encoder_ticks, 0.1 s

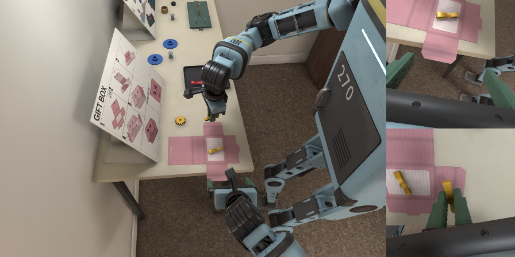R joints 54 32 -64 105 54 -98 41, 394 -149 862, -1 0 -100, 36 -93 0, 12. L joints 26 43 -46 114 69 -57 -43, 335 97 849, 7 -70 -71, -100 -10 0, 110. Torso joints 509. Base. Camera 434 380 1574, 3 -55 -83, -100 -6 1
2663,2415,1321,3246,2659,937,2512,12,2343,2535,1526,3347,2837,1400,1557,110,509,0,0,2048

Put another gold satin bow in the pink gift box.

2665,2348,1303,3241,2638,911,2564,12,2343,2535,1526,3348,2837,1400,1558,110,509,0,0,2048
